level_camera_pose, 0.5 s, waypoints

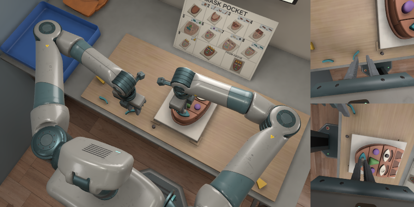R 27 1129 457, 0 100 0, 51 0 86, 10. L -185 1180 478, 0 100 0, 86 0 -51, 31. Base. Camera 1264, -7 92 39, 100 8 0
R507782364500600500551500586010 L454795370500600500586500449031 B500500500

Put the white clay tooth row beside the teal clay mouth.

R507787364500600500551500586007
